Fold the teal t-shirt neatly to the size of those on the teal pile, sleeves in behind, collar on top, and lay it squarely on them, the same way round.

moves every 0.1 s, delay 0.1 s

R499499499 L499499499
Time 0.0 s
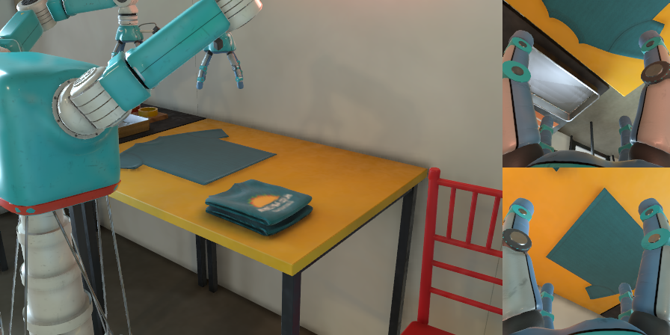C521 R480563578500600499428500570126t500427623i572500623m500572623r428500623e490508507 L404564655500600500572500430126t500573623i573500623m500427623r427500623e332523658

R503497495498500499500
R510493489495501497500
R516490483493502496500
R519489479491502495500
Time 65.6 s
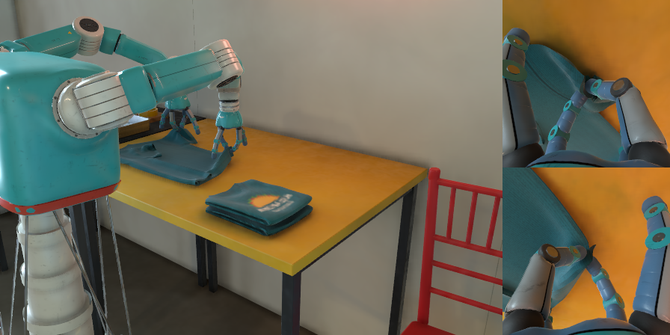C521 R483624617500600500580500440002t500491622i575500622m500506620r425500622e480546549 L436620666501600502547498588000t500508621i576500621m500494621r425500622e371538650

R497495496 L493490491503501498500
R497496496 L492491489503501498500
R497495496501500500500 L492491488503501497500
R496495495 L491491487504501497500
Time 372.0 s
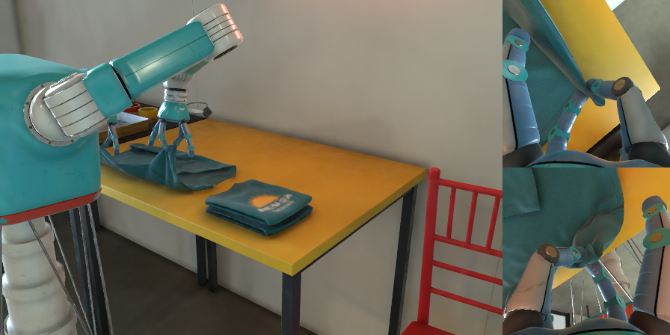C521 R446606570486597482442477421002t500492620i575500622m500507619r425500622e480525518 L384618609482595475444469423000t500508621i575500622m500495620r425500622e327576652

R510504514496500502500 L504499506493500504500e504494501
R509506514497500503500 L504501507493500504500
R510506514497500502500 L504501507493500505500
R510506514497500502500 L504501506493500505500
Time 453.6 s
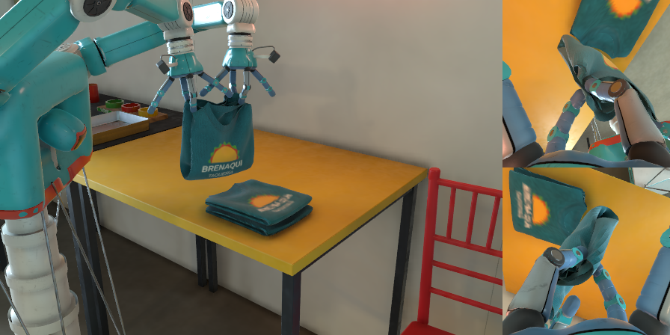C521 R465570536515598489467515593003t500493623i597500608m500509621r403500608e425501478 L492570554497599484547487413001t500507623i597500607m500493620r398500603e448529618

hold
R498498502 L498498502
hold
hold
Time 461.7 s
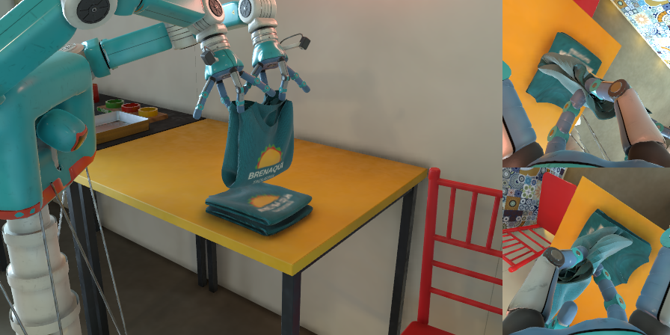C521 R495565508534588466452547574003t500493623i597500608m500509621r403500608e429504473 L516563532524588458560453435001t500508623i597500607m500493620r398500603e453531605

R514500489496499496500 L513500490497498497500
R514500489497498497500 L513500490496498497500
R514500488497498497500 L513500489496499496500
R514501488496499497500 L513500490497498496500
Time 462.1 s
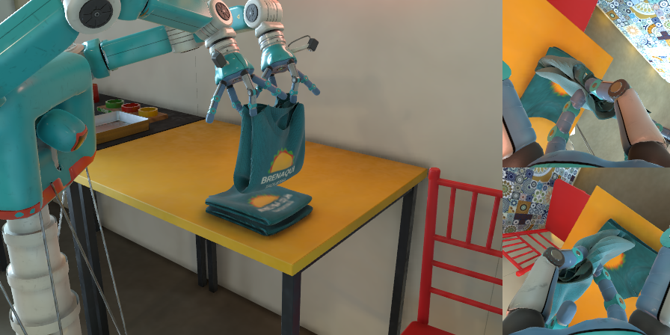C521 R501565503539584463453553571003t500493623i597500608m500509621r403500608e430505472 L522564528529584454559447439001t500508623i597500607m500493620r398500603e454533600

R515500488496499497500 L512499490497498497500
R514500490497499497500 L512499490497498497500
R511500491497499497500 L510500492497499497500
R507501494 L506500494498499498500
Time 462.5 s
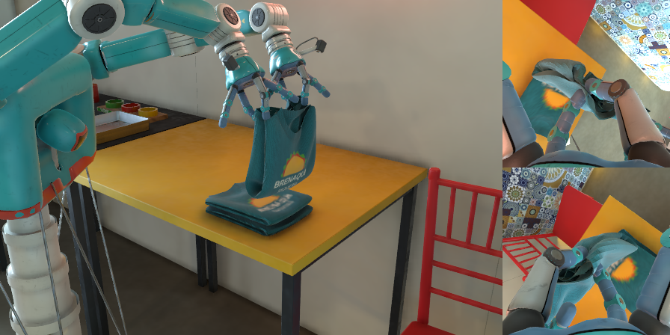C521 R507566498542581459454558568003t500493623i597500608m500509621r403500608e431507472 L527564523533581452558442443001t500508623i597500607m500493620r398500603e454535595

R505501496498500498500 L505500496
R505501496498500498500 L505500495499499499500
R505501495498499499500 L504500495498500498500
R505500496498499499500 L504500496498500498500
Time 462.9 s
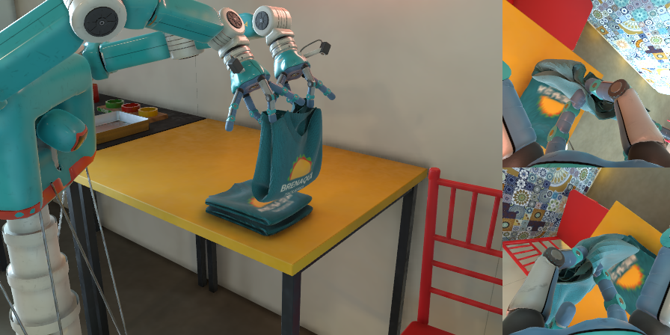C521 R510567496544579457455561565003t500493623i597500608m500509621r403500608e432509472 L530565521535579450557439445001t500508623i597500607m500493620r399500603e455536591

R505500496 L505500496
R505500496498500499500 L505500495499499499500
hold
R500499499499500499500
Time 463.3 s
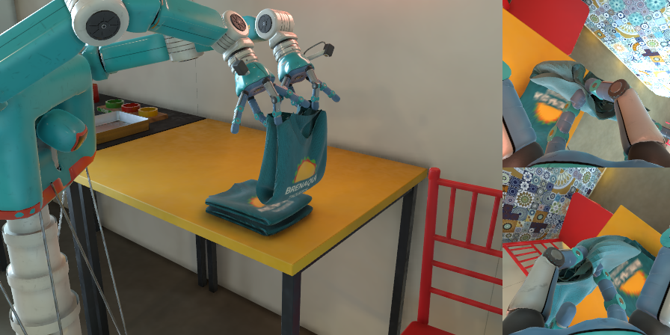C521 R512568494545578456455563564003t500493623i597500608m500509621r403500608e433510472 L533566519537578449557438446001t500508623i597500607m500493620r399500603e455537588

hold
hold
hold
hold
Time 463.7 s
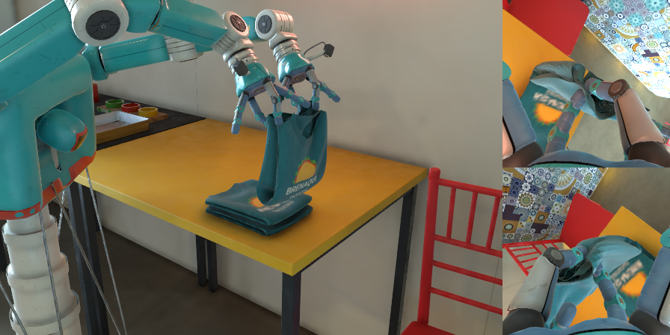C521 R512568494545577456456563564003t500493623i597500608m500509621r403500608e433510472 L533566519537578449557437446001t500508623i597500607m500493620r399500603e455537588

hold
hold
hold
hold
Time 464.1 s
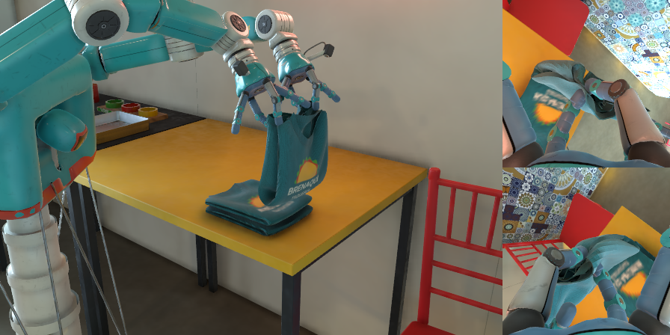C521 R512567494545577455456563564003t500493623i597500608m500509621r403500608e433510472 L532566519537578449557437446001t500508623i597500607m500493620r399500603e455537589

hold
hold
hold
hold
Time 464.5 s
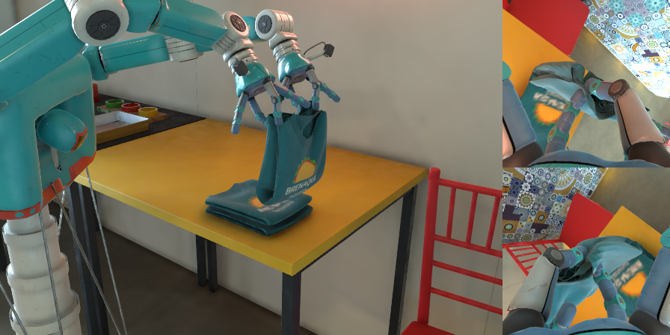C521 R512567494545577456456563564003t500493623i597500608m500509621r403500608e433510472 L532566519537578449557437446001t500508623i597500607m500493620r399500603e455537589

hold
hold
hold
R499504500500499500500 L499503500499499500500
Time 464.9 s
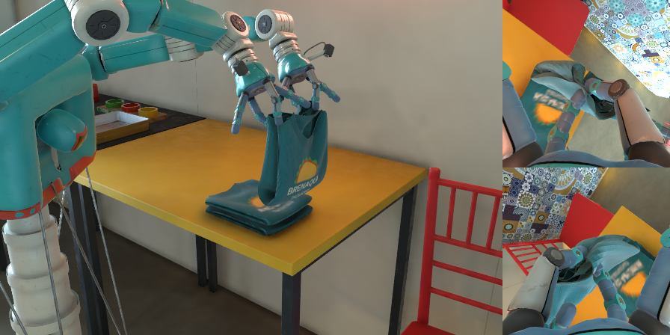C521 R512568494545577456456563564003t500493623i597500608m500509621r403500608e433510472 L532566519537578449557437446001t500508623i597500607m500493620r399500603e455537589

R499509500 L498508501
R499511500499498500500 L498511501500498499500
R500511501499498499500 L498510501500498499500
R500511500499498499500 L498510501499498500500
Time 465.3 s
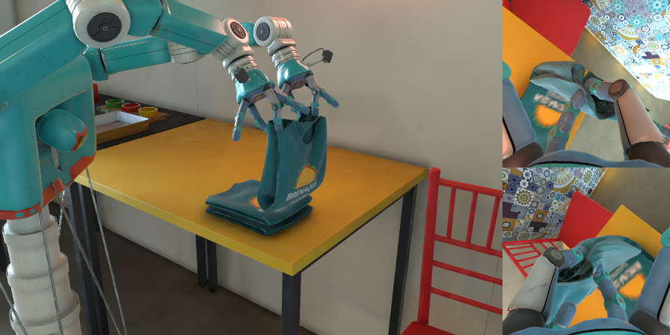C521 R512572494547577456455563563003t500493623i597500608m500509621r403500608e434511471 L532571520539577449557437448001t500508623i597500607m500493620r399500603e455539592

R499511500 L498510501499498500500
R499511500499498500500 L499510501
R499510501499498499500 L498509502500498499500
R494509504 L493508504
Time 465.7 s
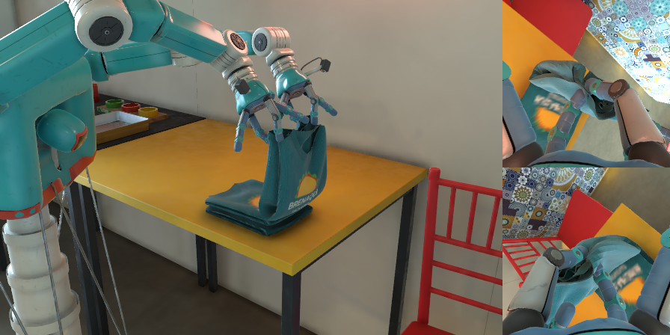C521 R513577494548576457454564561003t500493623i597500608m500509621r403500608e435513471 L532576520541576449558436450001t500508623i597500607m500493620r399500603e456542595

R489507507 L489507507499499499500
R487506509499500499500 L487506509
R487506510498500499500 L487506510
R487506510 L487506509499500500500
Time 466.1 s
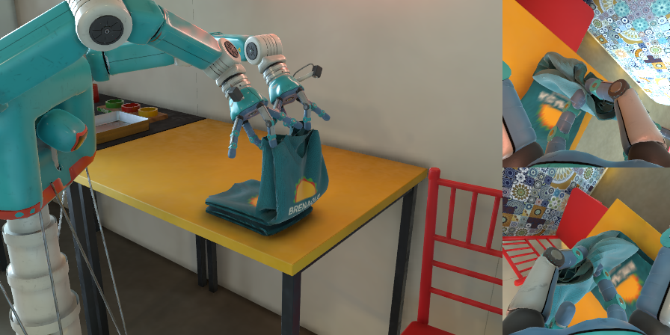C521 R509581497549576456454565561003t500493623i597500608m500509621r403500608e434512473 L528579523542575449558435451001t500508623i597500607m500493620r399500603e456542602

R486506509 L487505509
R486507509499500499500e495497509 L487507509
R487509509e496499511 L488508508500499499500
R488509509 L488509509499499499500
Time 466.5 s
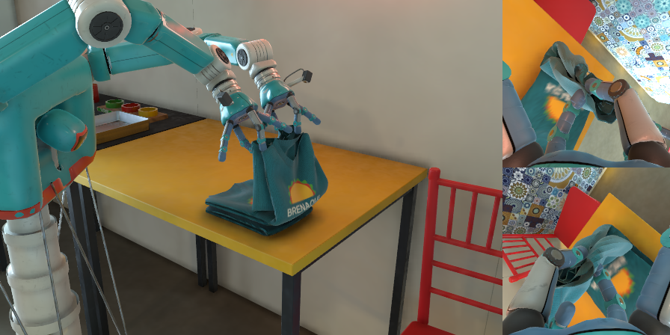C521 R503585501550574455455566560003t500493623i597500608m500509621r403500608e433511477 L522583528543574448557434451001t500508623i597500607m500493620r398500603e454543612

R487509509499499499500 L488509509
R487509509 L487509508
R487509509e501505505 L487509508499500500500
R487509509499500499500e504508502 L488509509499499499500
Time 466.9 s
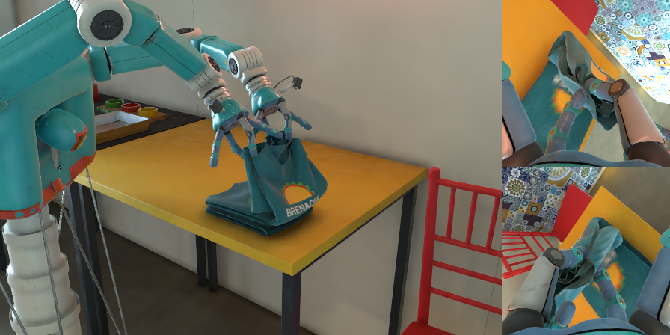C521 R498589506551574455455567559003t500493623i597500608m500509621r403500608e432512480 L517588532543573447556432452001t500508623i597500607m500493620r398500603e453544620

R488508508498500499500e506510500 L489508508
R492504505 L492504505
hold
hold
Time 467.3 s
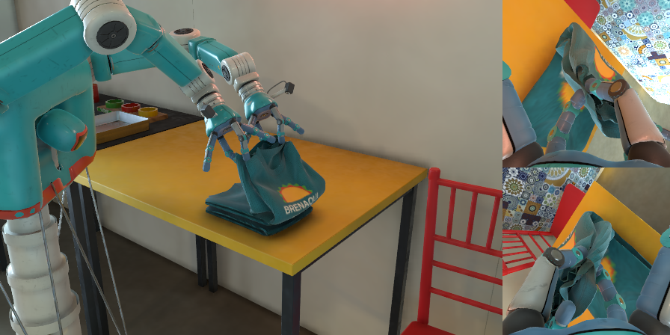C521 R495592508551573454456568559003t500493623i597500608m500509621r403500608e434515480 L514591534544573447556432453001t500508623i597500607m500493620r398500603e451545623

hold
hold
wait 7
Re505506494
Re510511487
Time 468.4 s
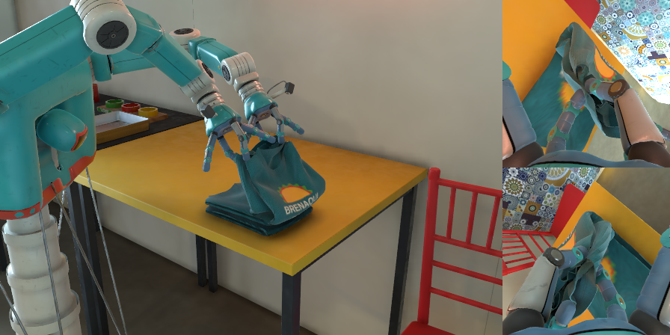C521 R495591508551573454456568558003t500493623i597500608m500509621r403500608e435515479 L514590534544573447556432453001t500508623i597500607m500493620r398500603e451545623

R499499500e513516485
Re512517486 L499499500
R496503503 L496503503
R491508506499499499500 L491508506499500500500
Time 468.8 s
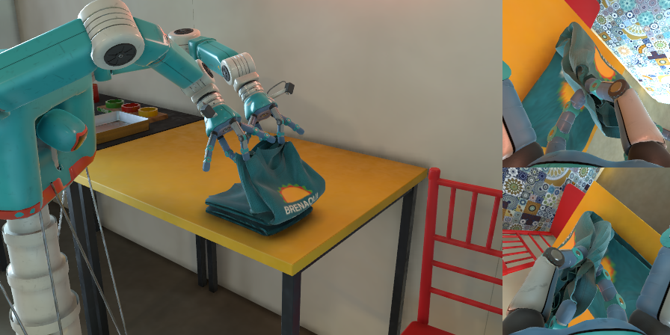C521 R495592508551573454456568559003t500493623i597500608m500509621r403500608e438520474 L514591534544573447556432453001t500508623i597500607m500493620r398500603e451545623

R487511509 L488512509499500499500
R487512510499500499500 L487512510e495503512
R487513509 L488513508e495502511
R487512508499500499500 L488513508499499499500e495502511
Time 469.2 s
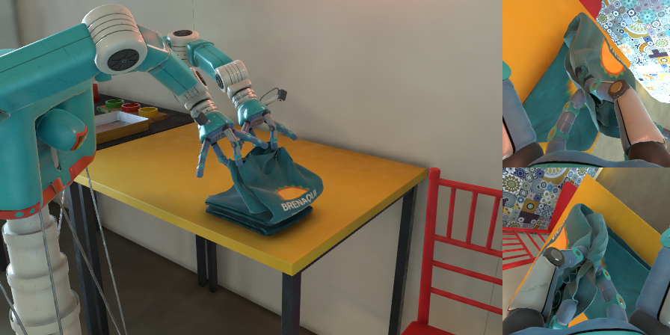C521 R490598512552572453456569558003t500493623i597500608m500509621r403500608e439524478 L509597539544572446555431454001t500508623i597500607m500493620r398500603e449546629

R487512509e498504506 L487513509e494506511
R487512509499500499500e502512507 L487512509
R489512508499500499500e505518505 L489512507500500500500
R492511506e504515502 L492512506
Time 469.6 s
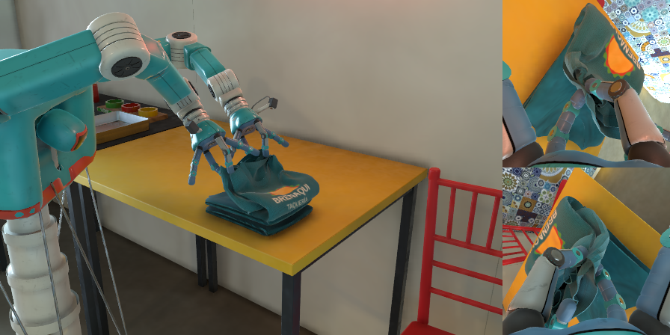C521 R485604516552571452457570557003t500493623i597500608m500509621r403500608e440529481 L504603542545571446555430455001t500508623i597500607m500493620r398500603e447549634

R493510505e503513503 L493511505500500499500
R493510505499500499500e503515504 L493511505
R493511505e503516503 L493512505
R493511505e502513502 L493512505499500500500
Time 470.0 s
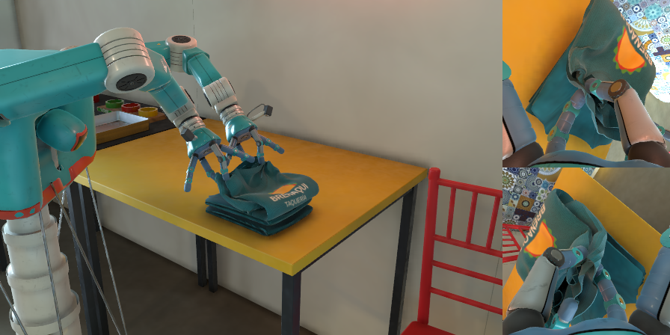C521 R483609518553570452458571556003t500493623i597500608m500509621r403500608e441535482 L502608544546570446554429455001t500508623i597500607m500493620r398500603e446552636

R493511505e502514503 L493511505
R493510505e502515503 L493510505
R493511504e502515502 L492512505
R493511504499500499500e501515503 L493511504
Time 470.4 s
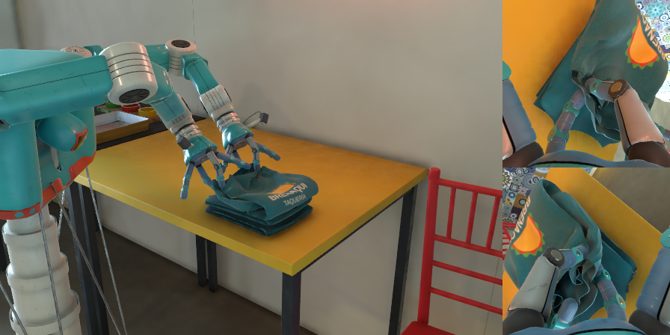C521 R480614520553570452457571556003t500493623i597500608m500509621r403500608e442541483 L499614547546570445554429455001t500508623i597500607m500493620r398500603e444556639

R495507504 L495507503
R497502502
hold
L499499500
Rt500500499i500500501m500504503r501500501 L499499500500500499500t500499499i499500501m500495504r506500506
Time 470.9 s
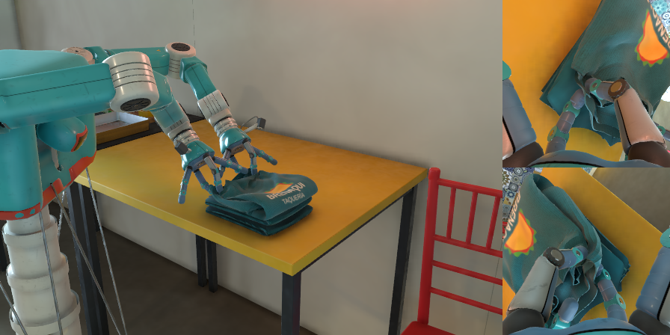C521 R479616521553569451458572556003t500493623i597500608m500509621r403500608e442544484 L498616547546570445554429455001t500508623i597500607m500493620r398500603e444557640

R499498500500500501500t500485500m500514503 L499498500500500500500t500515500m500484504
R499497500501500501500t500476499m500522502 L499497500501500501500t500524499m500474503
R500497499502500501500t500480499m500518500 Lt500520500m500481501
R499497499502500501500t500492500i501500499m500508500 L499498500502500502500t500508500m500489500
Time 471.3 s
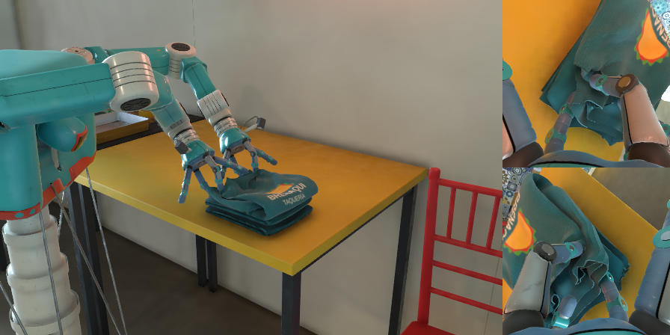C521 R479616521553570452457571556025t500481623i596500609m500519623r404500608e442543484 L498616548546570445554429455024t500520623i596500608m500482623r403500608e444557640

R499498500501500502500t500500501m500503500 L499499501m500493501
R499498500501499502500t500500501i501500499m500498500 L499498500502500502500t500500501
R500497500502499502500t500504499i500500499m500491498r502500502 L499498500t500498499i499500501m500504499r501500501
Rt500507497i497500502m500486495r505500504 L500497500501500501500t500494498i497500503m500510497r504500504
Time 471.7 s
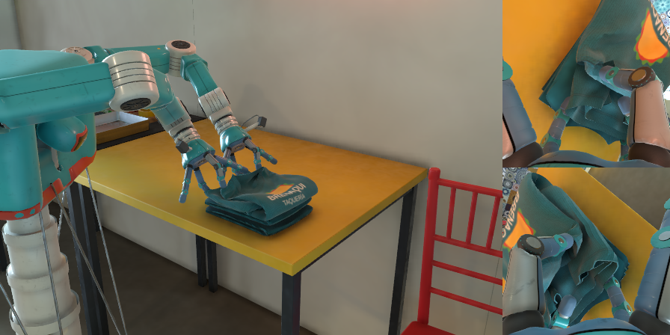C521 R479615521551573454455568558041t500472623i595500610m500526623r404500608e443542482 L498615548544573447556432453041t500528623i596500608m500473623r404500608e445555639

R499497500501500501500i495500504m500488496r505500504 L500497500501501501500t500492497i495500504m500513496r505500504
R499497500501500501500t500503500i495500504m500495499r505500504 L499496500501501501500t500495498i495500504m500509497r505500504
R499497500501500501500t500499501m500501501r505500504 L499497499501500501500t500498500i495500504m500503500r505500504
Ri501500499m500503502r505500504 Lt500501501i495500504m500498501r505500504
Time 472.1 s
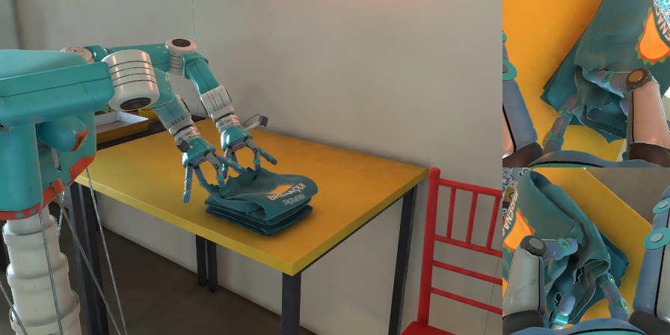C521 R479615521550574455454567559023t500479621i588500615m500515619r409500612e443542481 L498615548542574448557433452023t500521621i592500612m500484620r408500612e445554638

Rt500499501i503500498m500503502r505500503 Li494500504m500497502r505500504
Rt500499501i504500497r501500501 Lt500501501m500497502r501500501
Ri505500496m500502501r498500499 Lt500502501i499500500m500497502r497500498
Ri504500496r496500497 Li503500498r495500496
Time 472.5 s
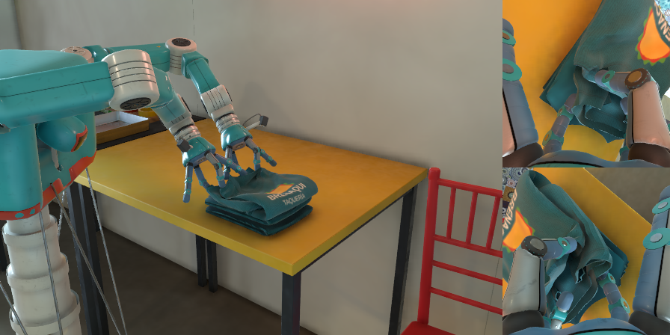C521 R479615521550575456454566559028t500477622i589500614m500518622r413500616e443542481 L498615548542575448557434451027t500522622i585500616m500482622r412500616e445553638

Ri504500497r496500497 Lt500501501i505500497r495500496
Rr496500496 Li505500497
Ri504500496 Li504500497r496500497
R498498501501500500500r495500496 L497498501
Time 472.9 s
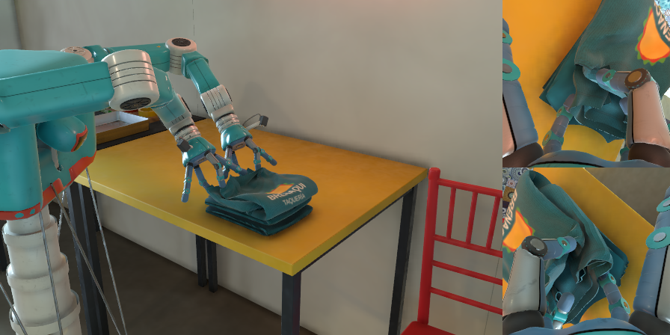C521 R479615521550575456454566559029t500476623i592500612m500519622r410500614e443542481 L498615548542575448557434451030t500524623i591500613m500481622r409500613e445553638

R495499503502500501500m500501501r495500496 L494499504501500501500i502500498
R492499505502500502500i503500497 L492499506502500502500r498500498
R491499506r497500497 L491499506502500502500i502500499
R490499506501500502500 L491499506502501502500
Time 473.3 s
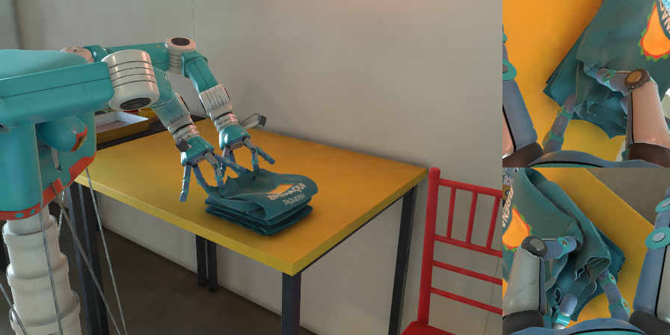C521 R477615523548576457452564561030t500476623i591500613m500520623r406500611e443542481 L496615549541576450559436450030t500524623i593500611m500480622r406500611e444552639

R490499506502499502500t500497500i504500497m500507500r497500498 L491499506502501502500
R492496505503499502500 L492496505502500502500
R495489503503500502500r497500497 L495489503502500503500i501500499
R497482502503500502500i503500497 L497482502502500503500t500501500i502500498m500495501r499500499
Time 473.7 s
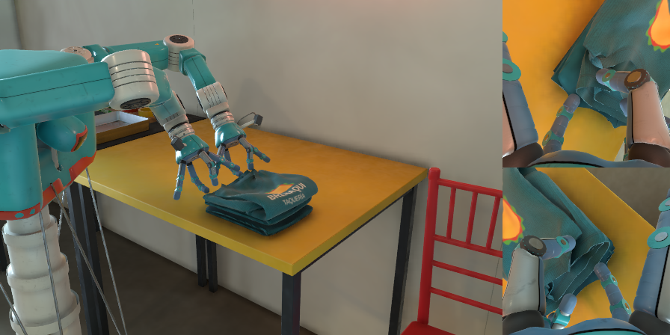C521 R474614525547579460450560562038t500474623i593500611m500525623r405500610e443541480 L492614552538579452560439448030t500524623i594500610m500480622r405500610e443550641

R498480501503500503500i503500497m500501500r499500499 L498479501503500503500t500503500m500493501
R500480500502500503500 L499480500503501503500r499500499e501482495
R503481497i502500498 L504481498e502485494
R506483495501499501500 L508482497
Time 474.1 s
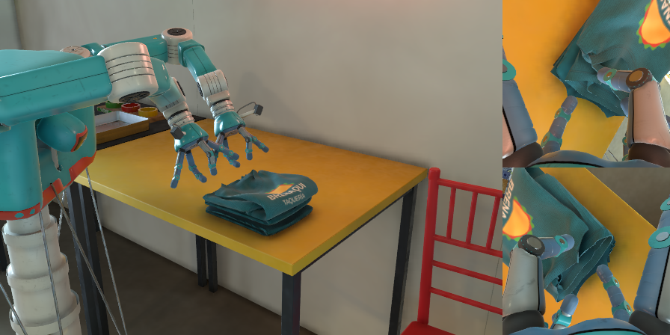C521 R473607526544582463448556564040t500474623i594500611m500527623r404500609e443538478 L492607552535582455562444445037t500526623i596500609m500475623r404500609e443545640

R507483494 L509482496
R507483494i502500498 L509483496501500501500
R507483494 L509483496
R506486495501500501500i502500498 L508485497
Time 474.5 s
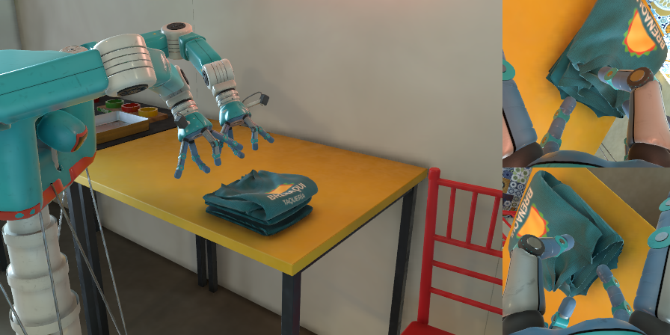C521 R477600523543583464447555564040t500474623i592500612m500527623r404500608e443533473 L497600551534583456563445445039t500526623i596500608m500474623r404500609e444541636

R503491497i502500498
R500497500500500500500 L500497499
Ri502500498
R499499500
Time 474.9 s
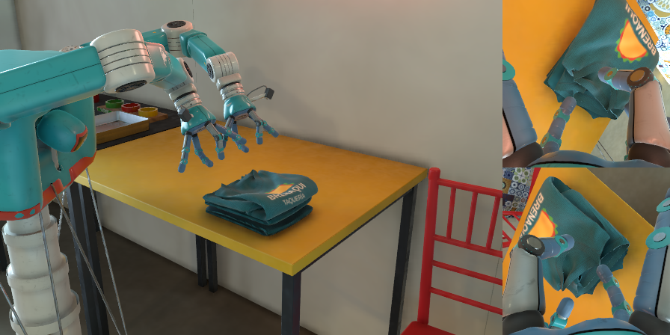C521 R478597522543583465447554565040t500474623i591500613m500527623r404500608e443532472 L498597550534583456563445445039t500526623i596500608m500474623r404500609e445540636

R501500498 L502500498501500501500
R506503494502500502500 L508504494502501502500
R512507490504501503500i504500497 L513507489503501504500
R514508488504501503500 L515508487503501504500
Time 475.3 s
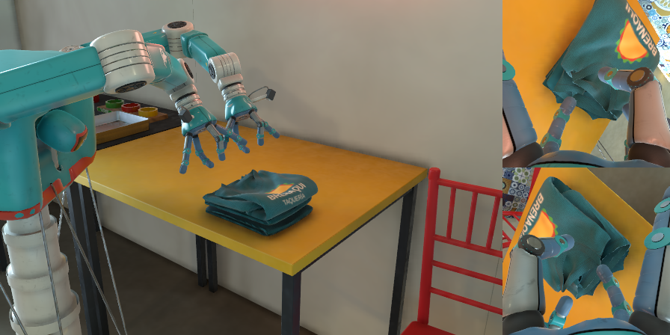C521 R480599521541585466446552566040t500474623i590500614m500527623r404500608e444533469 L501599548532585457563448443039t500526623i596500608m500474623r404500609e448542631

R513508489504500503500 L515507487503502504500
R512507490504500504500i503500497 L514507488504502504500
R513507490504500504500i503500497 L514508487504501504500
R513508489504500503500i503500497 L515508487503501504500
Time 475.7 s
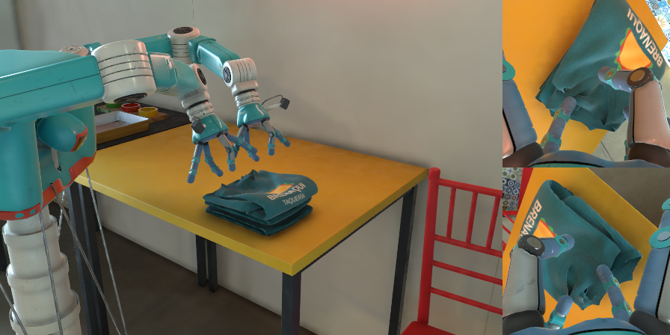C521 R486603516536589471444545569040t500474623i593500611m500527623r404500608e445537463 L507603542525589461565455439039t500526623i596500608m500474623r404500609e453545620

R511508491504500503500 L512508490503501503500
R506509495 L506509495
R501510499 L501510498
R498511501 L499511501
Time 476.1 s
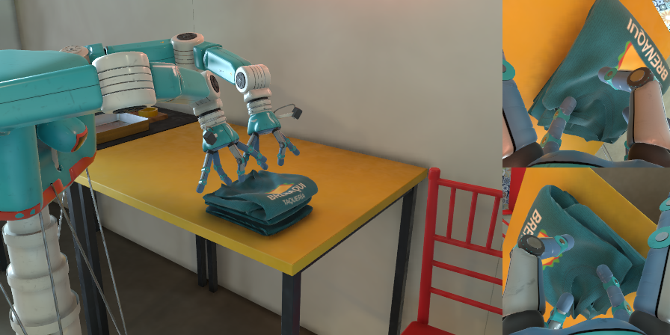C521 R490607513533591475443540571040t500474623i593500611m500527623r404500608e446540460 L511607539521591465566460436039t500526623i596500608m500474623r404500609e455548614

R499510500 L499510501
R499510500 L499510500
R498509501 L498509500
R496505502 L496505502
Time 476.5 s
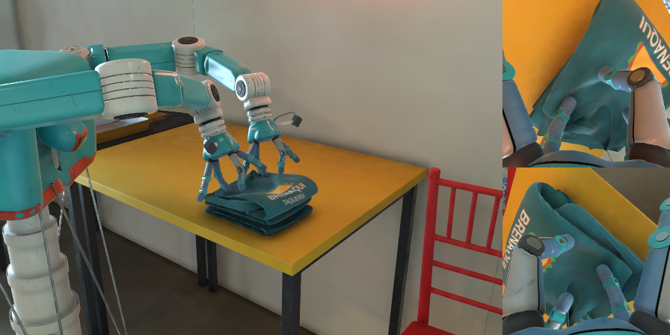C521 R489612513533591475443540571040t500474623i593500611m500527623r404500608e446542461 L511611539522591464566459437039t500526623i596500608m500474623r404500609e455550614

R494500503 L494500503
R493498504 L493498504
R493498504 L493499504
R493499504 L493499504
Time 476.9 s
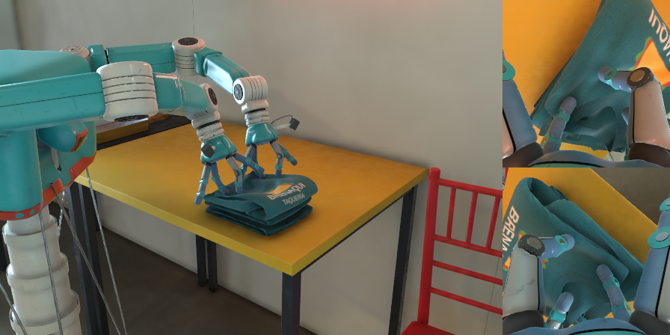C521 R487613514533591475443540571040t500474623i593500611m500527623r404500608e446543462 L509613540522591464566459437039t500526623i596500608m500474623r404500609e454550616

R494499503 L495499504
R496499502
hold
hold
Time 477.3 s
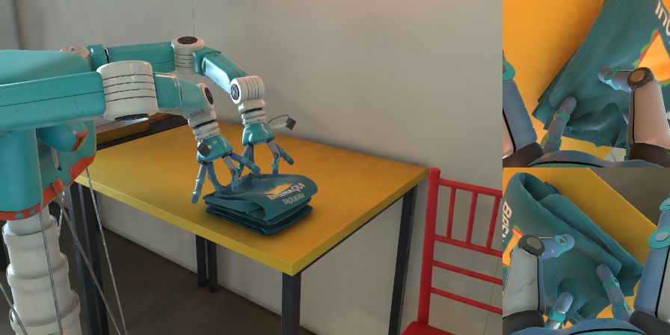C521 R486613515533591475443540571040t500474623i593500611m500527623r404500608e446543462 L508613541522591464566459437039t500526623i596500608m500474623r404500609e454550618

R500500499502500502500 L499500499502500502500
R501501499504500504500 L500501499504500504500
R502503498506500505500 L501502498506501506500
R501503498507499506500 L502503498506501507500
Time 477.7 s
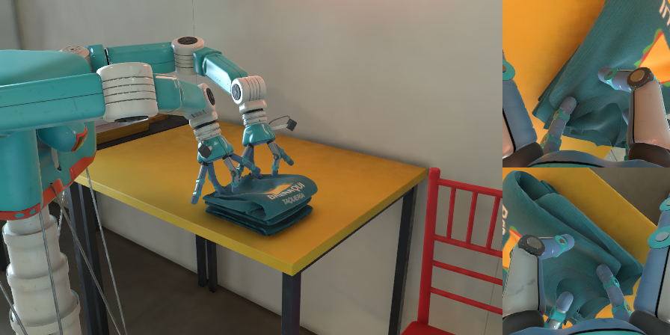C521 R486614515530593479441535573040t500474623i593500611m500527623r404500608e447544460 L508614541518593468567465435039t500526623i596500608m500474623r404500609e455550614

R501503498507499506500 L502503498506500507500
R501502498506499505500 L501502498505500505500
hold
L499499500501500501500
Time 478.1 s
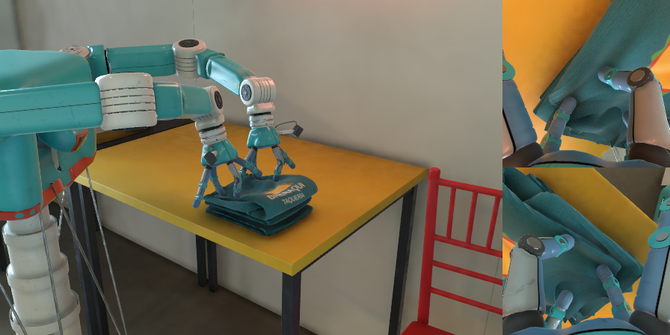C521 R486616514523597489438523575040t500474623i593500611m500527623r404500608e447547456 L509616540510597476569476432039t500526623i596500608m500474623r404500609e456551607

Lm500499500
hold
hold
R499500500 L499500500
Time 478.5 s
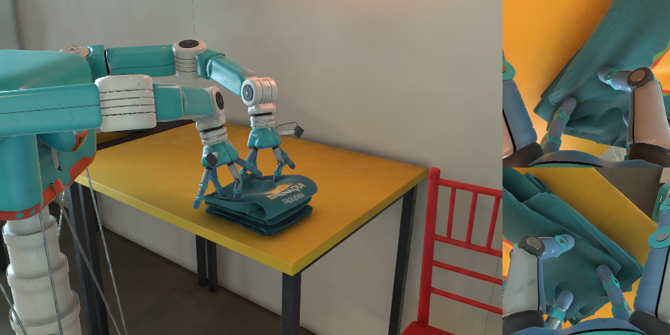C521 R486616515523597489438523575040t500474623i593500611m500527623r404500608e447547456 L509616540509597476569477432039t500527623i596500608m500474623r404500609e456551607

R499501501 L499501500
R497501501 L498501501
R496500502 L496500503m500498500
R495499503m500501501 L494499503
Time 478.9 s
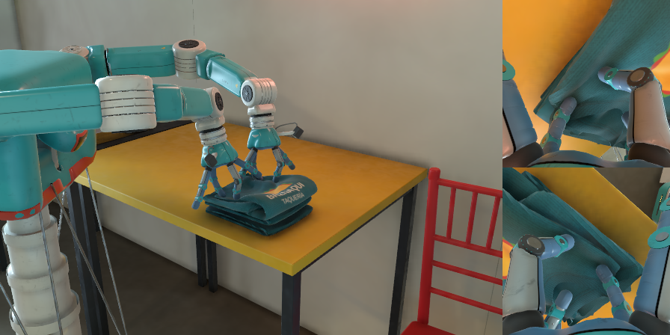C521 R486617515523597489438524575038t500474623i593500611m500525622r404500608e447547456 L508617541509597476569477432038t500527623i596500608m500475623r404500609e456551608

R494499504 L494499503
R494499503m500503502 L495499503m500497501
R495499503 L495499503
R496499502m500504501 Lm500497501
